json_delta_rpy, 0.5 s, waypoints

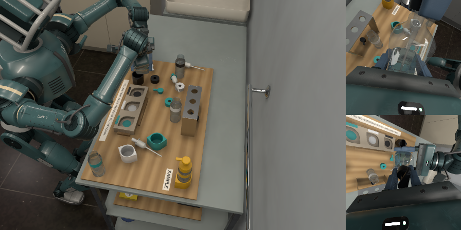R 440 43 332, -14 59 -79, -42 69 59, 29. L 430 87 239, 17 -65 -74, -97 -25 0, 61. Base. Camera 685 -747 1004, -9 63 -78, 98 18 3

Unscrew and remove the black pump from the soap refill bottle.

{"right": {"position": {"x": -3.1, "y": 0.9, "z": 0.9}, "rotation": {"roll": 1.8, "pitch": -12.5, "yaw": 17.2}, "grip": 0.73}, "left": {"position": {"x": 1.0, "y": 0.1, "z": 0.5}, "rotation": {"roll": 0.2, "pitch": 0.5, "yaw": 0.4}, "grip": 0.47}}
